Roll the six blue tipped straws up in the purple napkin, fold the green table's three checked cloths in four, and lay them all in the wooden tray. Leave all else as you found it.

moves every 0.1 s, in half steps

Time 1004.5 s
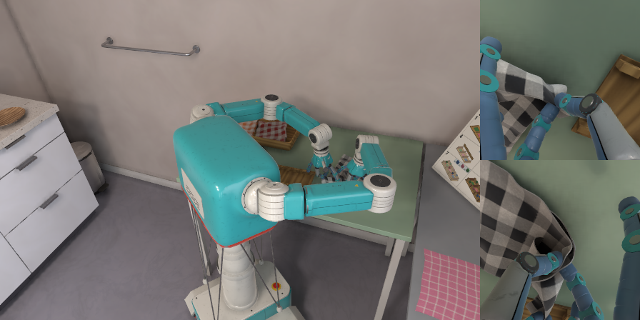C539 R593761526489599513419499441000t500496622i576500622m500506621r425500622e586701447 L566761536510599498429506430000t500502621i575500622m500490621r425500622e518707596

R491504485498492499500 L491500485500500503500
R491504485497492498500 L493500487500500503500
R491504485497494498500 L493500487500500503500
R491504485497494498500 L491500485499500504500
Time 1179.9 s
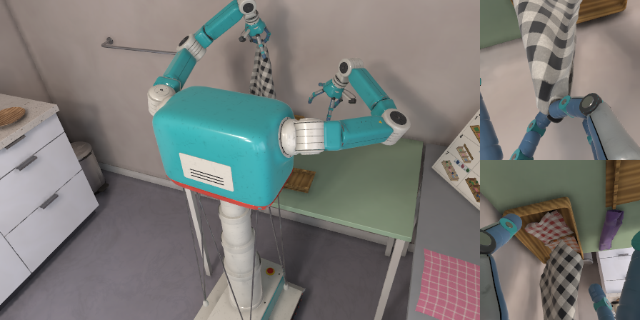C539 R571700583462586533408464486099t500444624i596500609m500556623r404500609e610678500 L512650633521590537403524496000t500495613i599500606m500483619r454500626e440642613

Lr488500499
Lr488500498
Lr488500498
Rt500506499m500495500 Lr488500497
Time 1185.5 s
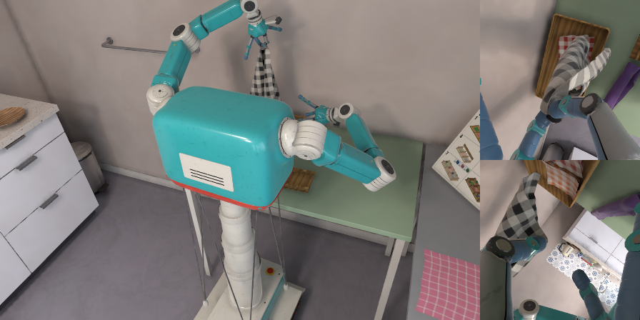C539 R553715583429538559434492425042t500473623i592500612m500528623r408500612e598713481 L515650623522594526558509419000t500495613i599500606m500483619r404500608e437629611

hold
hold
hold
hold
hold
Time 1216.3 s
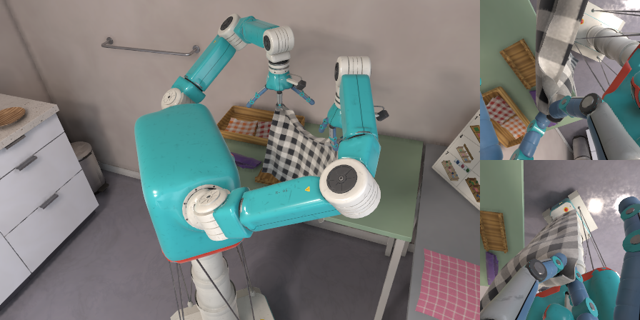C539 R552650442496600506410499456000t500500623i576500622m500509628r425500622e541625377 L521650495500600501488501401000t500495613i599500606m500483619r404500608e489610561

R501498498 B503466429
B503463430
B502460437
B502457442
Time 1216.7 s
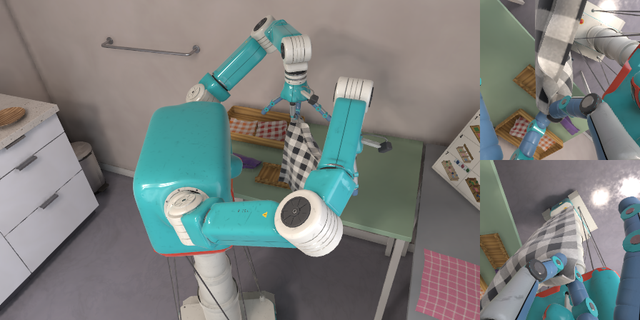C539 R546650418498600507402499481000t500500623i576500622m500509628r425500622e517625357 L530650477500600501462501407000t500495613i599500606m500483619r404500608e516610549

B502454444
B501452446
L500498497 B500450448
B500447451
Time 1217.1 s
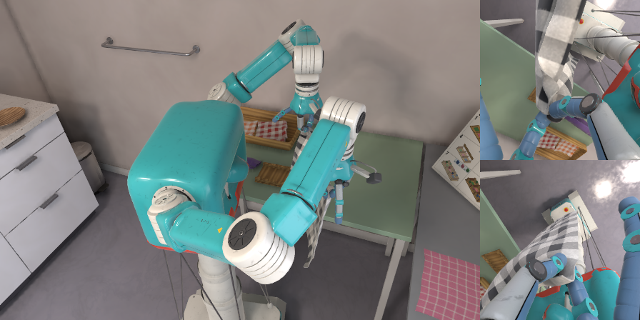C539 R537650398500600507400499504000t500500623i576500622m500509628r425500622e495625346 L534650460500600501442501418000t500495613i599500606m500483619r404500608e537610533

B500444456
B500442461
B499440464
R498498499 B498438470
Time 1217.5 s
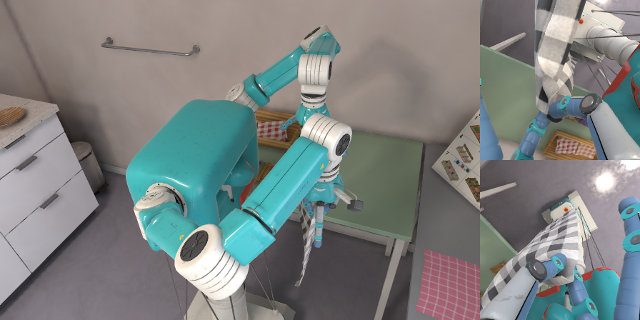C539 R527650385501600507402499522000t500500623i576500622m500509628r425500622e475625341 L535650446500600500429501430000t500495613i599500606m500483619r404500608e552610516

B498436476
B498434481
B498432486
B497431487
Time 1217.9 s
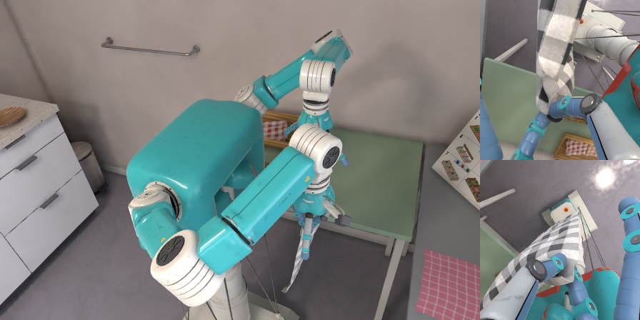C539 R523650379501600507404499528000t500500623i576500622m500509628r425500622e465625340 L536650440500600501424501435000t500495613i599500606m500483619r404500608e558610507

B497431479
B498432464
B500432465
hold
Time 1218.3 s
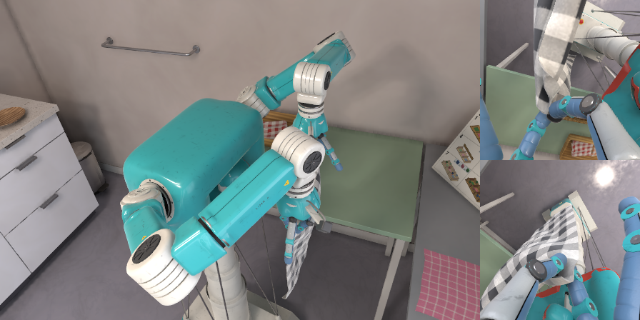C539 R516650375502600507406499535000t500500623i576500622m500509628r425500622e457625340 L532650435501600501420501440000t500495613i599500606m500483619r404500608e560610501

R506500502 B506430510
L501496511 B509430517
B513430529
R498498496 B516430544
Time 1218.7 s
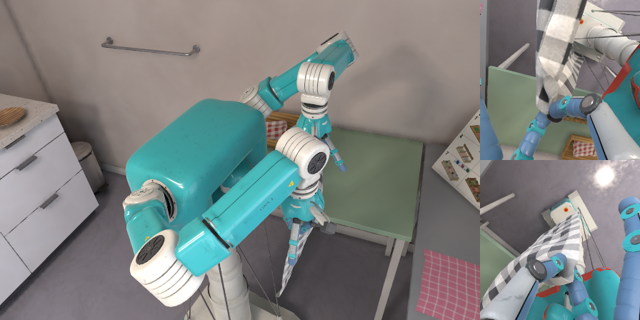C539 R518649375502600507406500535000t500500623i576500622m500509628r425500622e458625339 L534649435501600500420501440000t500495613i599500606m500483619r404500608e562610500

L503500500 B519431557
B522432566
B524434572
R498498499 L498496499 B527436579
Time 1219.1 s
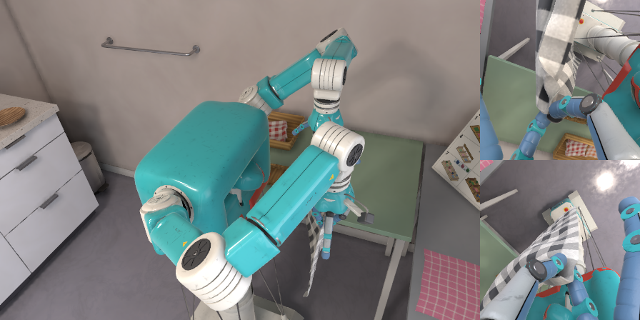C539 R534649379501600507403499524000t500500623i576500622m500509628r425500622e477625336 L543650440501600500427501431000t500495613i599500606m500483619r404500608e563610507

B529438585
L503498502 B531440592
B532443596
R499498502 L499498502 B534446600
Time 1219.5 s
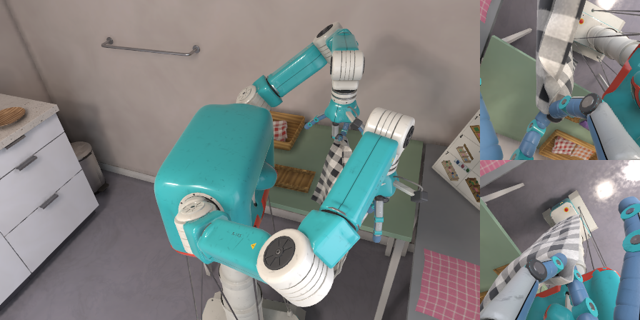C539 R555650387500600507400499508000t500500623i576500622m500509628r425500622e509625335 L554649449500600500440501420000t500495613i599500606m500483619r404500608e562610519

R502498501500498500500 B533450603
B533453607
R500498503 L500498503 B531456609
B531461609
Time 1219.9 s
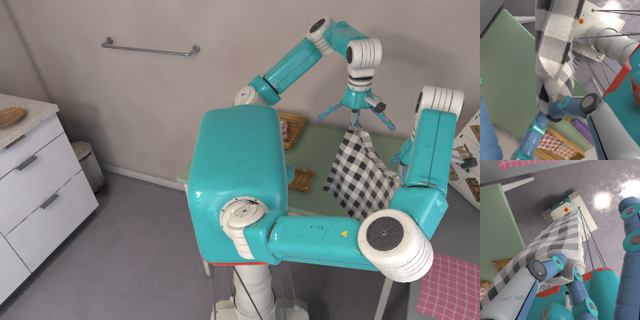C539 R583650403498600507401499484000t500500623i576500622m500509628r425500622e550625342 L568650463500600501460501409000t500495613i599500606m500483619r404500608e559610533

B532465609
B533469610
B534473611
R500498503 L500498503 B533476611
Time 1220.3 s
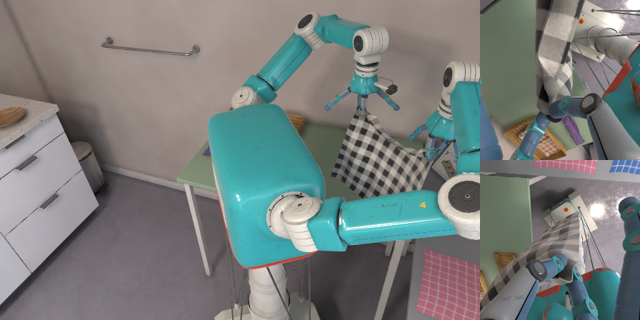C539 R609650431496600506410499457000t500501623i576500622m500509628r425500622e589625360 L578650484500600501486501401000t500495613i599500606m500483619r404500608e552610547

B534481608
B534485604
B533488603
B532491601
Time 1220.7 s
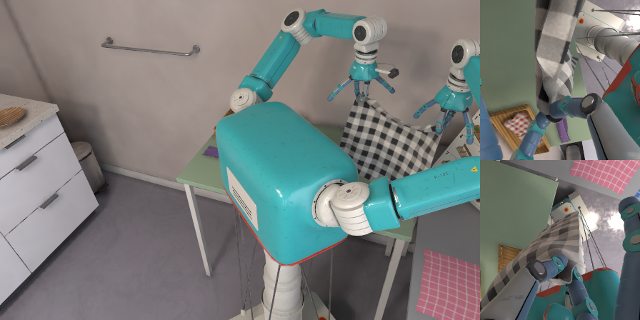C539 R625650458495600505422499438000t500501623i576500622m500509628r425500622e622625385 L582650503500600501509501400000t500495613i599500606m500483619r404500608e542610559

B530494595
B529498589
B528500582
B527503569
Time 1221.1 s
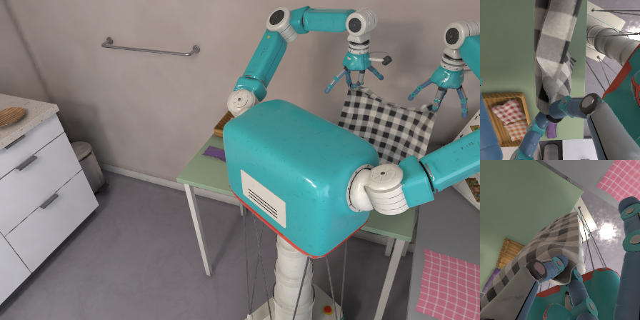C539 R632650485494600504437499423000t500502623i576500622m500509628r425500622e645625414 L581650520500600501530501405000t500495613i599500606m500483619r404500608e530610566

R498498499 B524505559
B521506546
B517509529
R499496494 B513510517
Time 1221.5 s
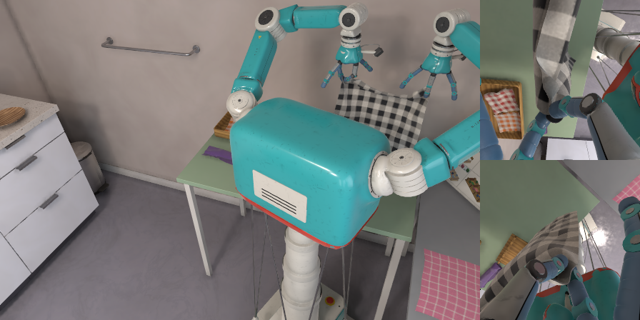C539 R635650505493600503449499414000t500502622i576500622m500509628r425500622e659625438 L579650532500600500544500410000t500495613i599500606m500483619r404500608e520610570

B510511507
R498496493500502500500 L499496494 B506512501
hold
hold
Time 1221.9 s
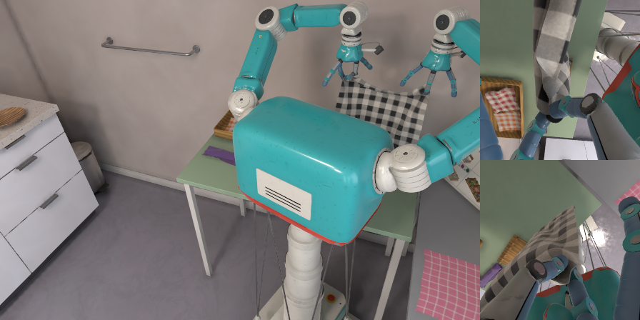C539 R636650508493600503449499414000t500502623i576500622m500509628r425500622e662625443 L580650534500600500545501411000t500495613i599500606m500483619r404500608e520610572

hold
hold
hold
hold
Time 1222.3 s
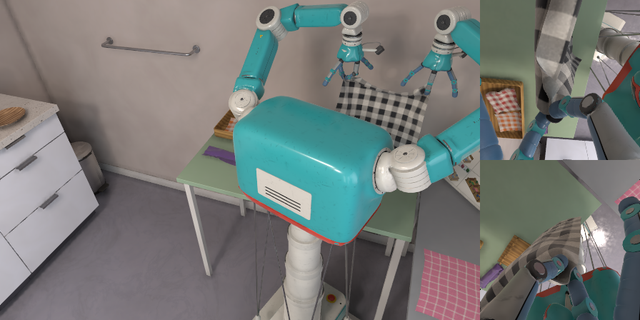C539 R636650508493600503449499414000t500502623i576500622m500509628r425500622e662625443 L581650534500600500544501410000t500495613i599500606m500483619r404500608e521610572

hold
hold
hold
B500500500
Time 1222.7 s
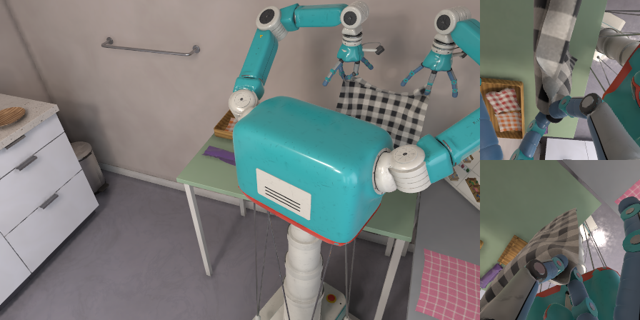C539 R636650507493600503449499414000t500502623i576500622m500509628r425500622e662625443 L581650534500600501544501410000t500495613i599500606m500483619r404500608e521610572

R498502499e504514505 L498502499
R502514501e509544517 L502514501e506526505
R497526498e510572526 L498526496e511548509
R495538496e508580526 L495540496e510558510
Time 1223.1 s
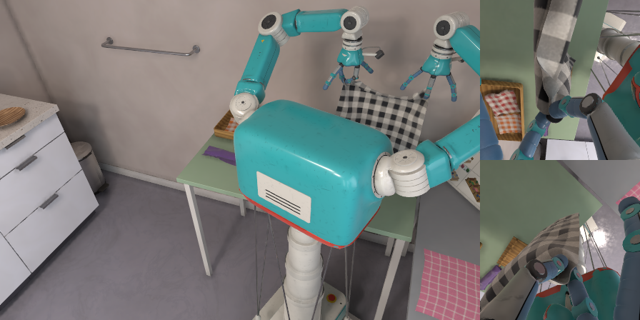C539 R636654507493600503448499414000t500502623i576500622m500509628r425500622e663634446 L581654534500600501544500410000t500495613i599500606m500483619r404500608e523616574

R497552500e508572516 L497552500e509562512
R499550502e504554505 L499548502e508556509
R498542499e502544501 L498542499e508552506
R498536496e502540501 L498538496e506548505
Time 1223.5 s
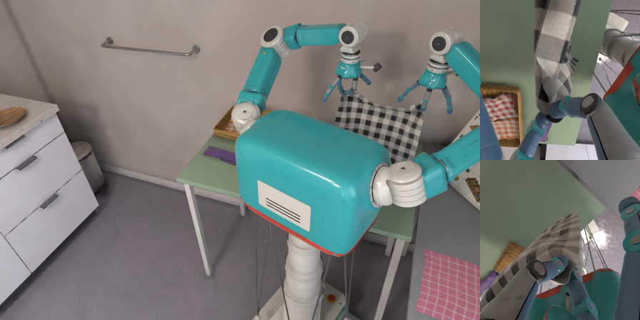C539 R636666507493600503448499414000t500502623i576500622m500509628r425500622e664647448 L581665534500600500544500410000t500495613i599500606m500483619r404500608e524628576

R498536499e502540501 L497538498e506546505
R500534500e502538501 L498534499e505544504
R498532499e502536501 L500532500e506544502
R497524498e499532502 L498524499e507542501
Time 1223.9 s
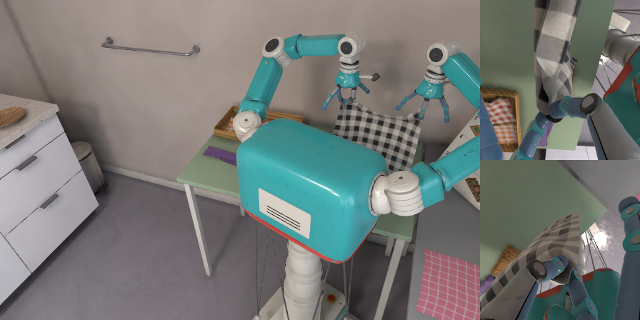C539 R636674508493600503448499414000t500502623i576500622m500509628r425500622e665655448 L581674534500600500544501410000t500495613i599500606m500483619r404500608e525638576

R498512496e499520502 L497512498e506530499
L498500496e503510500
Le503500500
hold
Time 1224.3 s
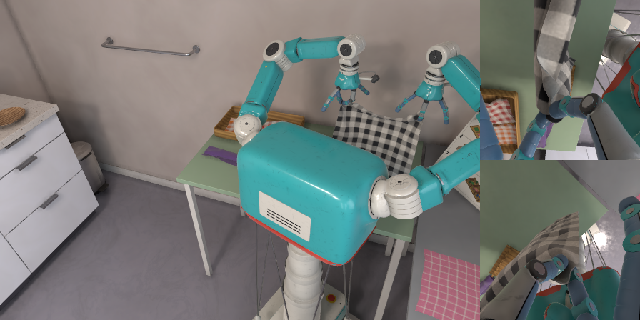C539 R636674508493600503449499414000t500502623i576500622m500509628r425500622e664658448 L581674534500600500544501410000t500495613i599500606m500483619r404500608e526642576

hold
hold
hold
hold
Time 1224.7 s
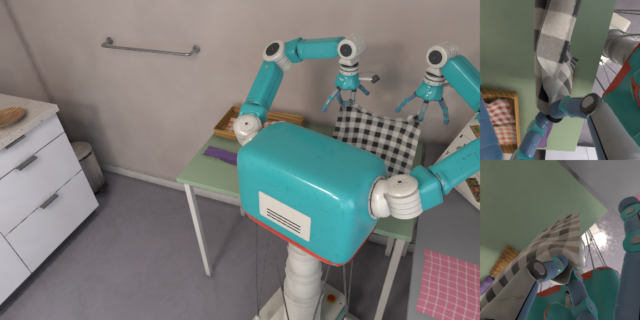C539 R636675508493600503449499414000t500502623i576500622m500509628r425500622e665658448 L581675534500600500544501410000t500495613i599500606m500483619r404500608e526642576

hold
hold
hold
hold
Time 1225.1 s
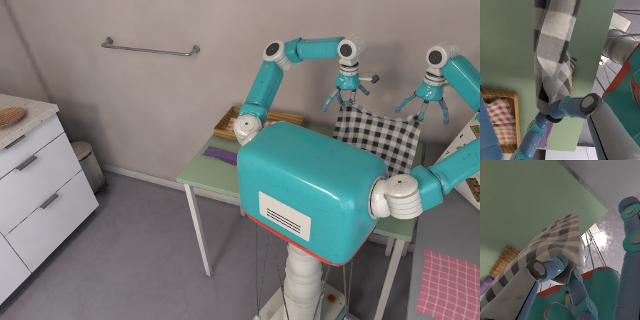C539 R636675508493600503449499414000t500502623i576500622m500509628r425500622e665658448 L581675534500600500544501410000t500495613i599500606m500483619r404500608e526642576

hold
hold
hold
hold
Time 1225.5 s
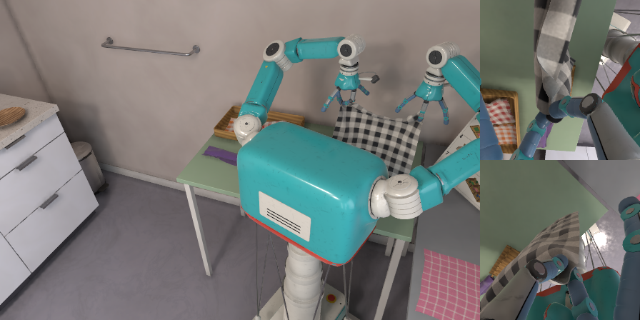C539 R636675508493600503449499414000t500502623i576500622m500509628r425500622e665658448 L581675534500600500544501410000t500495613i599500606m500483619r404500608e526642576

R496502495501498498500 L495502496500502500500
R493508492e501496488 L494510495500506500500e492494501
R491516493501498496500e502488481 L491516493500508500500e484488501
R489520491502496494500e502486478 L485520491500510500500e482486501
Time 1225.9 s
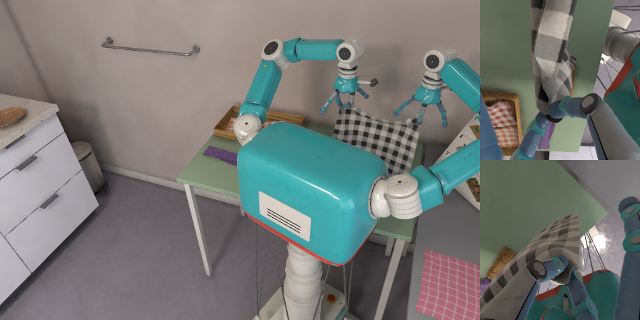C539 R635678507496600504450501413000t500502623i576500622m500509628r425500622e665657446 L579678533500600500540501408000t500495613i599500606m500483619r404500608e524641576

R487526490502496494500e501488476 L482526491500512500500e480490502
R486528489502496494500e500486477 L483528489500514500500e485500506
R486528489503496492500e502490478 L483530489498514499500
R486530489503494492500e502496484 L483530489498514499500
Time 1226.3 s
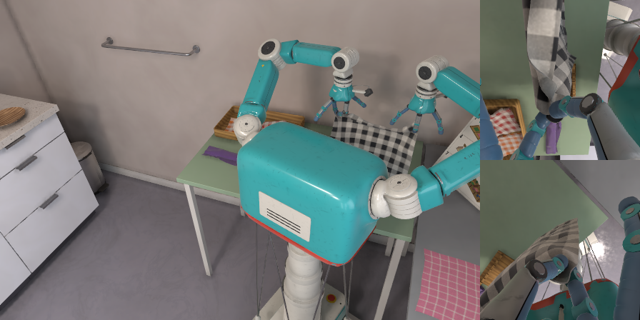C539 R632685505501600505453505412000t500502622i576500622m500509628r425500622e665654441 L576685531500600500530500405000t500495613i599500606m500483619r404500608e521641578

R489532491 L486532492500514500500
R492534491501498498500 L491534493500512500500
R495538494 L495536494500510500500
R498538496 L498538496500508500500
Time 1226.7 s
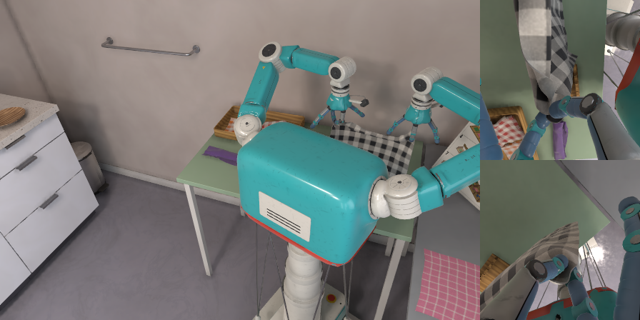C539 R631693503502600506455507411000t500502622i576500622m500509628r425500622e666656440 L574693530500600500522500402000t500495613i599500606m500483619r404500608e522645580

R498538499 L498538499500508500500
R499538502 L499538502500508500500
R502534507 L503536510500508500500
R508530516501500498500 L506532515500508500500
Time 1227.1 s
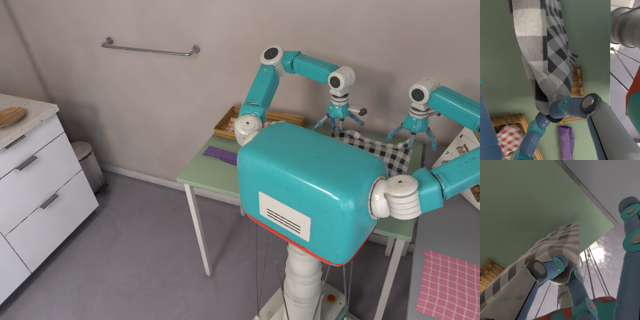C539 R632701505502600506454507411000t500502622i576500622m500509628r425500622e668661440 L575702532500600500516500401000t500495613i599500606m500483619r404500608e523649582

R510528523 L508528522500506500500
R510526526 L510524526500506500500
R512520530 L514518531
R514514531501500498500e497508520 L514514534
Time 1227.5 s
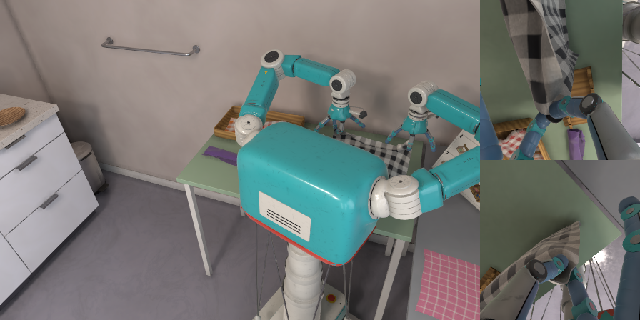C539 R635707511503600506454507411000t500502622i576500622m500509628r425500622e668664444 L578707538500600500512500401000t500495613i599500606m500483619r404500608e523654585

R514512534e495502519 L514512534
R514510534503500500500 L514512534
R516512535 L516512535
R516512535501500498500 L516510535
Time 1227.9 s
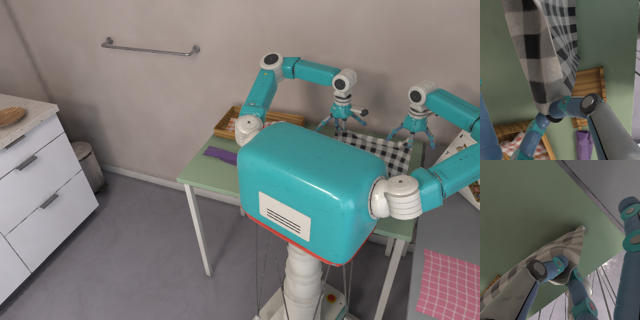C539 R638710519503600507454508411000t500502622i576500622m500509628r425500622e667666449 L581710546500600500512500401000t500495613i599500606m500483619r404500608e522657586

R514512534502498497500 L513512535
R513512533 L513512535501500498500
R516514532503500500500 L514512534
R514514534 L516514532
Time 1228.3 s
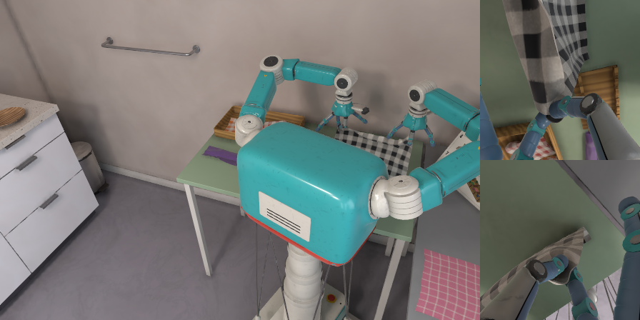C539 R642713526504600509455509411000t500502622i576500622m500509628r425500622e666669454 L584713553500600500512500401000t500495613i599500606m500483619r404500608e521661588

R513516533504500498500 L514516531
R512518530 L512520530500498500500
R513524525 L512522527500496500500
R512524527504500498500 L512522527501496498500
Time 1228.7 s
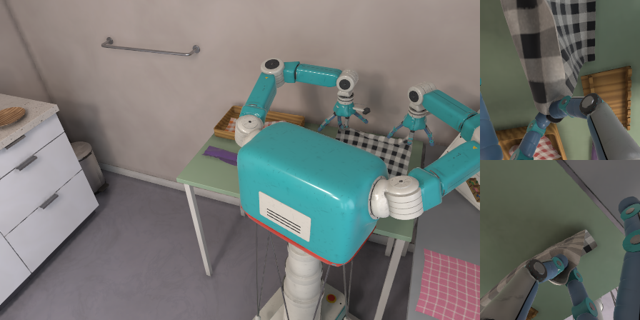C539 R645719534505599510455511411000t500501623i576500622m500509628r425500622e664672458 L588719560500600500514500401000t500495613i599500606m500483619r404500608e521664589

R509522525 L510522526501496498500
R507518521 L510520520500496500500
R508514516503500500500 L508514516500496500500
R506510512 L504510511
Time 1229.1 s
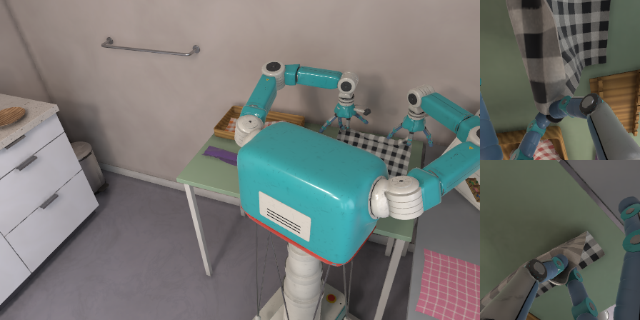C539 R647723538505599512455513412000t500502623i576500622m500509628r425500622e663675461 L590723565500600500517500401000t500495613i599500606m500483619r404500608e522667589

R502502504501500498500
L500498500
hold
hold
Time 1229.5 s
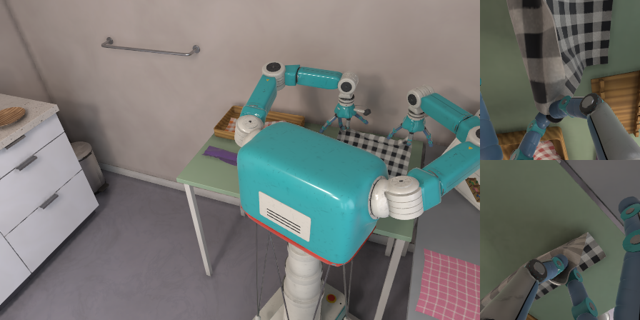C539 R648724539506599513455514412000t500502623i576500622m500509628r425500622e663675462 L591724566500600500517500401000t500495613i599500606m500483619r404500608e522668589

hold
hold
hold
R499502502500502500500 L500500503500498500500
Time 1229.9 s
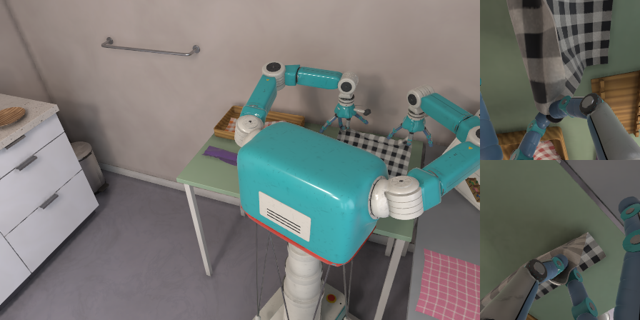C539 R648724539506599513455514412000t500502623i576500622m500509628r425500622e663675462 L591724566500600500517500401000t500495613i599500606m500483619r404500608e522668589

R501506506 L501506508
R501510508500502500500 L503512512500498500500
R501514511500504500500 L505514516500496500500
R503518512500506500500 L507516521500494500500
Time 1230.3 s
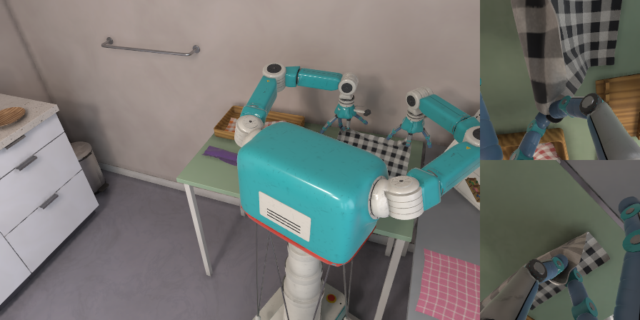C539 R648727541506599512453514413000t500502623i576500622m500509628r425500622e662677464 L592727569500600500520500402000t500495613i599500606m500483619r404500608e522670590

R503520515501506498500 L507518523500494500500
R503520515501506498500 L507520523500494500500
R503520515500506500500 L507520523501496498500
R503520515500504500500 L508520522501496498500
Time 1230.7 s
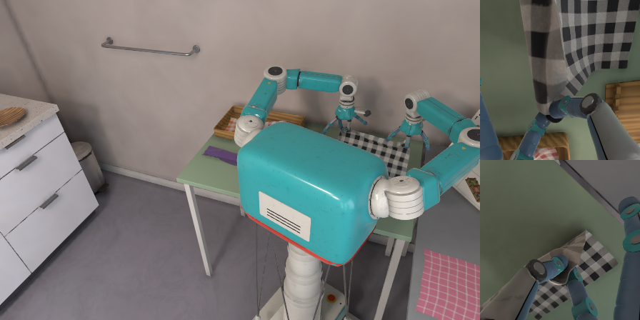C539 R649732545507599512449514415000t500502623i576500622m500509628r425500622e661679467 L594732575500600500523500403000t500495613i599500606m500483619r404500608e523673590

R503520515501504498500 L508520522500494500500
R505520514 L508522519500494500500
R506524512500502500500 L508524516501492498500
R507526511 L508526516501492498500
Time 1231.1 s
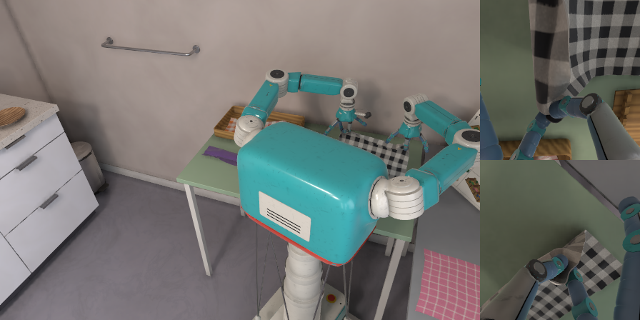C539 R651738548507599512447514416000t500502623i576500622m500509628r425500622e659683470 L596738579500600500529500404000t500495613i599500606m500483619r404500608e524676590

R506528512 L507526513500492500500
R504524511 L505526509500492500500
R504520505497500500500 L504522505500492500500
R496514495496500502500 L498514496500492500500
